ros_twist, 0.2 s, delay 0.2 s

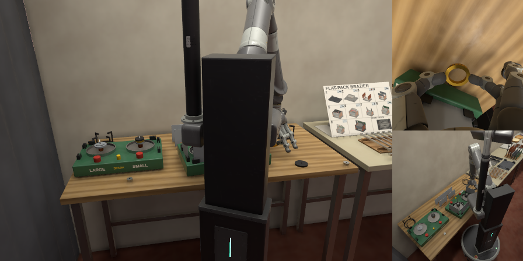R 478 -50 60, 0 -1 -100, -48 -88 1, 46, tips 0 -36 159, 30 108 170, 0 33 161, -30 108 169. Base. Camera -921 -193 656, 87 35 -36, 36 -93 -3

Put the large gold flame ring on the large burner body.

twist: {linear: {x: -0.006, y: 0.014, z: 0.233}, angular: {x: 0.00, y: -0.01, z: 0.06}}
gripper: {position: 0.032}
thumb: {thumb_x: 0.000, thumb_y: 0.005, thumb_z: -0.003}
index: {index_x: 0.000, index_y: -0.015, index_z: 0.007}
middle: {middle_x: 0.000, middle_y: -0.010, middle_z: -0.005}
ring: {ring_x: 0.000, ring_y: -0.007, ring_z: 0.003}
cmd_vel: {linear: {x: 0.000, y: 0.000}, angular: {z: 0.00}}
